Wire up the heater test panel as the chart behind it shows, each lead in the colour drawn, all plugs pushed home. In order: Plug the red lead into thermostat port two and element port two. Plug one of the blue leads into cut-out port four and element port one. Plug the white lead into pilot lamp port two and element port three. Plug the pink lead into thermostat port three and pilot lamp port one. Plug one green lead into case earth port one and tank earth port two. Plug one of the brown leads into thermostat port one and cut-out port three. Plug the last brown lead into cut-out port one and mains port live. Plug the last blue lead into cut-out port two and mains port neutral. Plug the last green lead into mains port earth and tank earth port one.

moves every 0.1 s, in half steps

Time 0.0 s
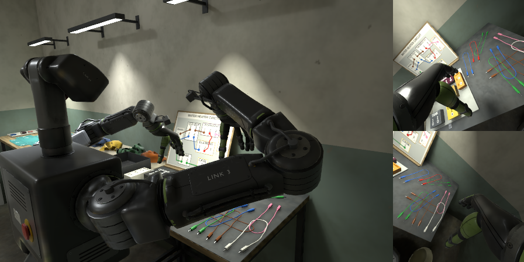C512 R525557440500600499569501573096t515488623i521606624m504606625r487607622l472604602e539538357 L472578501500600500432500427096t515512623i521394624m504394625r487393622l472396602e388555512

R499498499 L499498499
Lm500502500
Li498500500m500519499r500511501l500502501
Li496500500m500544485r500542494l502524507
Li495500500m501555462r502563467l506554496
Lm502541456r503551448l507561468
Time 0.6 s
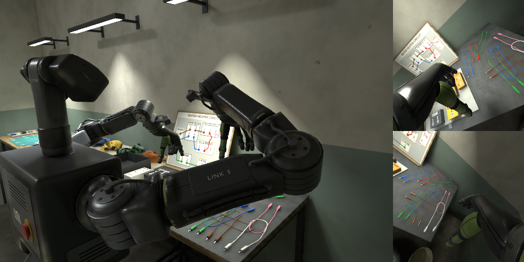C512 R525557440500600499569501573096t515488623i521606624m504606625r487607622l472604602e539538357 L472578501500600500432500427076t515512623i517395624m505447599r488450603l476437606e389555512

Li498500500m502518469l505539455
Lm501504487l501511465
Lm500501494l500499484
Lm500500495r500499495l500499494
Rm500498500 Lm500500497l501500497
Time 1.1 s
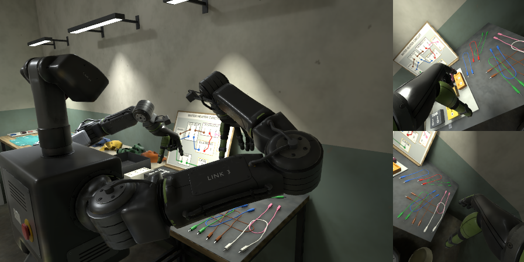C512 R525557440500600499569501573096t515488623i521606624m504606625r487607622l472604602e539538357 L472578501500600500432500427072t515512623i515395624m506457575r490460568l478461561e389555512

Ri498500500m500481499r500489501l500498501
Ri496500500m500456485r500458494l502476507
Ri495500500m502445462r502437467l506446496
Rm502459456r503449447l507439468
Ri498500500m502482469r502477457l505461455
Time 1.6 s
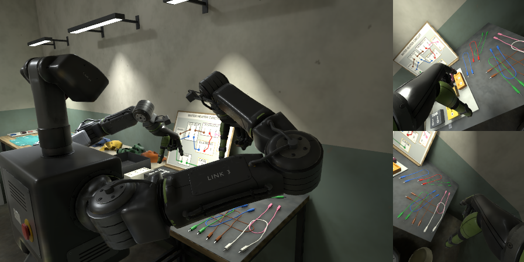C512 R525557440500600499569501573072t515488623i516604624m506545585r490540580l478541587e539538357 L472578501500600500432500427072t515512623i515394624m506456575r490460566l479461560e389555512

Rl501489465
Rm500499494r500500496l500500486
Rm500500495r500500498l500502495
R499492499r500500498l500501497 L499492499
R499478499r500500498e500482500 L499478499e500482500
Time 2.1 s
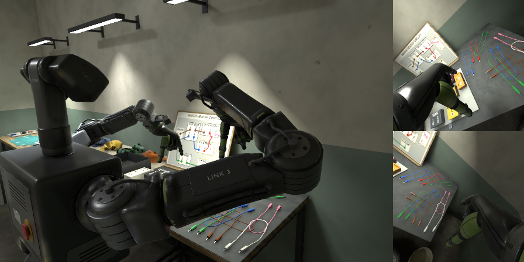C512 R525556440500600499569501573072t515488623i515605624m506543574r490540569l478539561e539538357 L472577501500600500432500427072t515512623i515394624m506456575r490460566l479461560e389555512

R497464497r500500498l501500498e500466500 L499464499e500466500
R496458499r500500498e500460500 L499458499e500460500
R499468499e501466501 L499468499e499468501
R499482499r500501499e501482501 L497480500e500482500
R499494499r500501499 Le500496500
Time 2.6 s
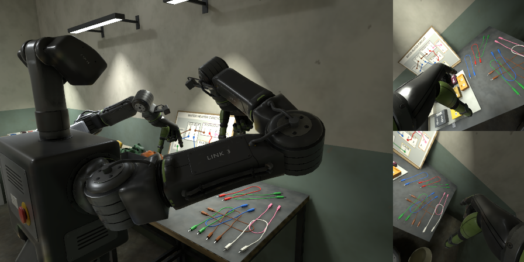C512 R525548440500600499569501573072t515488623i515605624m506543574r490540567l479539560e539529357 L472569502500600500432500426072t515512623i515394624m506456575r490460566l479461560e388546512

L497500497
hold
hold
L499498499
R497498500
R494500500500500503500
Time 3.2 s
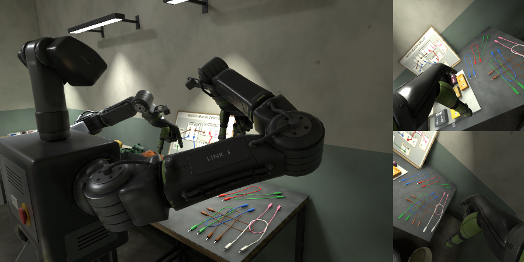C512 R525548440500600499569501573072t515488623i515605624m506543574r490540566l479539560e539529357 L472569502500600500432500427072t515512623i515394624m506456575r490460566l479461560e389546512

R489502500501500507500
R483504500503500514500e500500494
R477508500504500518500e500500489
R470508499504500524500e500502489
R465510499503502528500e501504487
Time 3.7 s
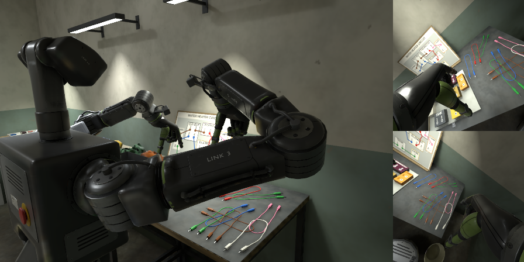C512 R519550441483598502568511573072t515488623i515605624m506543574r490540566l479539560e539529356 L472569501500600500432500427072t515512623i515394624m506456575r490460566l479461560e389546512

R460508500505502532500e501504487
R455506500506504540500e500504486
R448502499506506545500e500506483
R443496498506508551500e500506480
R441488498505510558500e500506480
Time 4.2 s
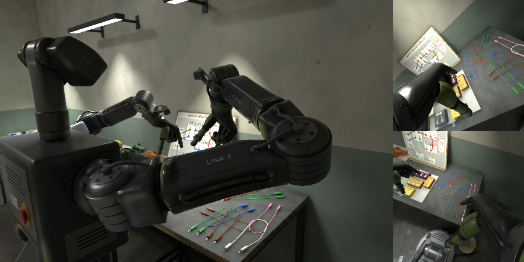C512 R504551441444583508562535570072t515488623i515605624m506543574r490540566l479539560e539531351 L472569502500600500432500427072t515512623i515394624m506456575r490460566l479461560e389546512

R441478498503514562500e500508477
R443470498502518566500e498508479
R446458501499520572500e498508476
R453446502498522579500e497506475
R465436505495526582500e498512473
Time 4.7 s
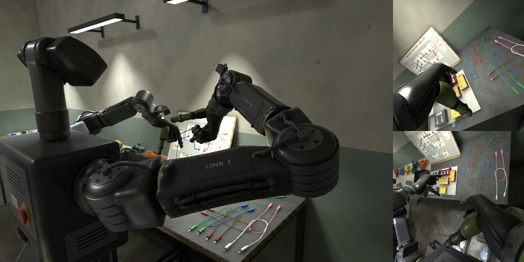C512 R488538442407530523537572559072t515488623i515605624m506543574r490540566l479539560e539532344 L472569502500600500432500427072t515512623i515394624m506456575r490460566l479461560e389546512

R479426504494528586500e497512472
R494420506490530591500e495512470
R513416510487530593500e495512470
R533418512484530596500e495514470
R555422512483532601500e493510470
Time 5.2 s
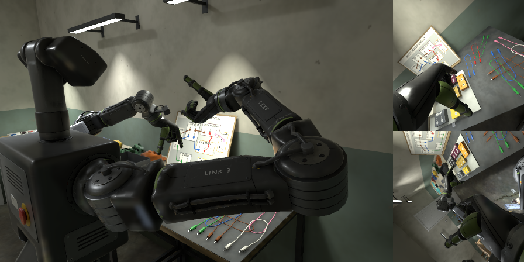C512 R490516445421462549485588545072t515488623i515605624m506543574r490540566l479539560e538535336 L472569501500600500432500427072t515512623i515394624m506456575r490460566l479461560e389546512

R574432511480532603500e493514470
R586444509478528605500e493514470
R591462508478524602500e493510476
R586474506478518596500e494508480
R572484509482512589500e497506489
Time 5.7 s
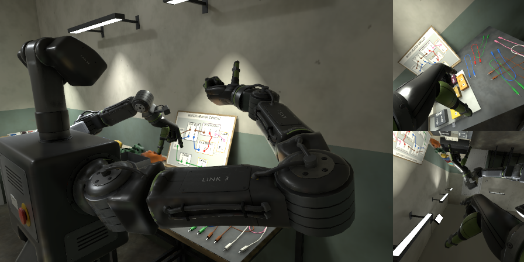C512 R519501450500435576420546539072t515488623i515605624m506543574r490540566l479539560e536538329 L472569501500600500432500427072t515512623i515394624m506456575r490460566l479461560e389546512

R555492512484506579500e500502500
R543498514485502572500e501498507
R547514518482506572500e501498504
R567548518472516577500e499500496
R589586506461528580500
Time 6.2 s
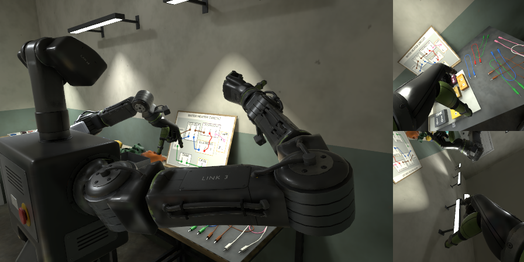C512 R535507455541464584410496543072t515488623i515606624m506543574r490540566l479539560e536538329 L472569502500600500432500427072t515512623i515394624m506456575r490460566l479461560e389546512

R595614489457534573500
R585626474457536564500
R570626463457536558500
R555624453458534554500
R539618446461530551500
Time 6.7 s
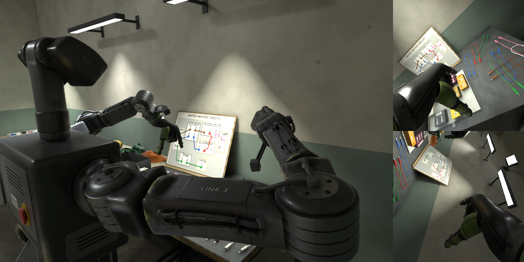C512 R559543447569532565441474576072t515488623i515606624m506543574r490540566l479539560e534543323 L472569501500600500432500427072t515512623i515394624m506456575r490460566l479461560e389546512

R525612440462528547500
R514602438465528544500
R504590439466524540500
R495580442469522537500
R492568445473520533500
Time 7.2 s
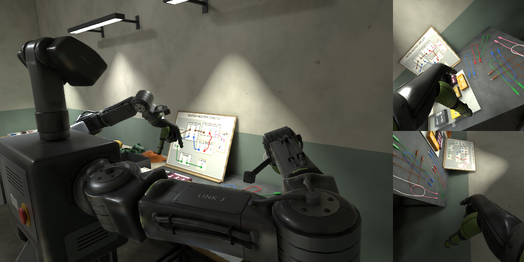C512 R563575428557577527474486595072t515488623i515606624m506543574r490540566l479539560e531546317 L472569501500600500432500427072t515512623i515394624m506456575r490460566l479461560e389546512

R490558451476516527500
R487546456480514523500
R486536463483512520500
R487528470486510514500
R490518479490506510500
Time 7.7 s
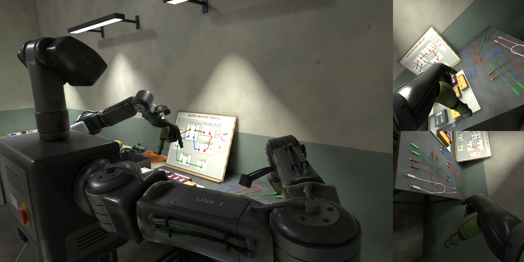C512 R560587417544590508486498599072t515488623i515606624m506543574r490540566l479539560e529547315 L472569501500600500432500427072t515512623i515394624m506456575r490460566l479461560e389546512

R491510486493504507500
hold
hold
hold
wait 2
R497494500
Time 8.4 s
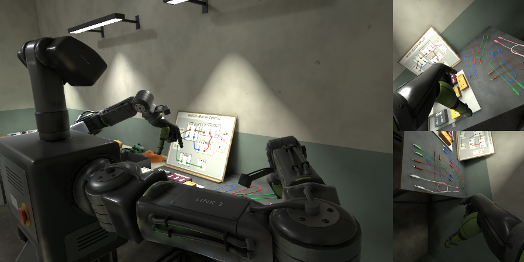C512 R559588415542591505488500599072t515488623i515606624m506543574r490540566l479539560e529548314 L472569501500600500432500427072t515512623i515394624m506456575r490460566l479461560e389546512

R496494499
hold
hold
hold
R482498513500496503500t500511501i500489501 L500502500500508500500t500489501i500511501
R461498529499490507500e511488520 L504508499500516500500t500488501
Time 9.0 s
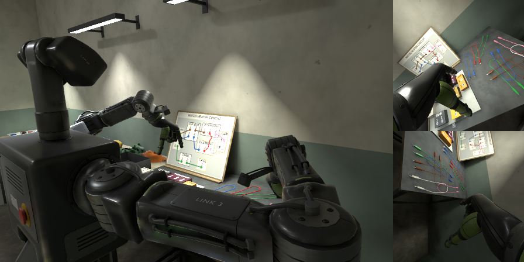C512 R558588416541591506486500599068t515490624i515602625m506543574r490540566l479539560e530547315 L472570501500600500430500428068t515510624i515398625m506456575r490460566l479461560e388547512

R437496547497484511500t500513501i500487500e522480538 L508514497499524501500t500487501i500513500
R421496560497480514500t500510497i499487489e526476548 L511516497497532503500t500490497i500513489
R412498564496478516500t500512490i500486484e529478559 L513518496497538503500t500489490i500514484
R412498564496478516500t501513483i501489485e527478566 L514518494499538501500t501487483i501511485
R412498564495478517500i502490492e528484572 L515518493499538501500i501510492
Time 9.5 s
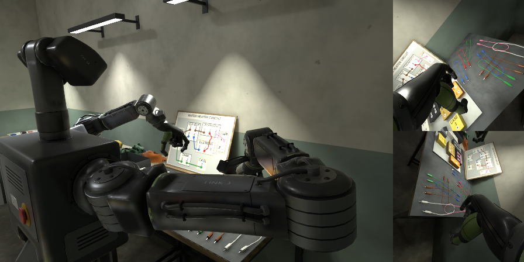C512 R536588432527596508469501595034t516512615i516579610m506543574r490540566l479539560e536541329 L476574500497600499412497452034t516488615i516421610m506456575r490460566l479461560e387550512

R413496566496478516500t501510491i502490497e525486580 L514518491497538503500t501490491i501510497
R413498566496478516500t501510497i501494499e521484585 L515516493499536501500t501490497i501506499
R412498564493478516500t501510499i500495500e515480590 L514520494499536501500t501490499i501505500
R412498564493478516500t500503499i500498499 L514520494500538503500t500497499i501502499
R413498566493478516500t500507497i502489496m500500498r500500498l500500498 L514518494500538503500t500493497i502511496m500500497r500500498l500499498
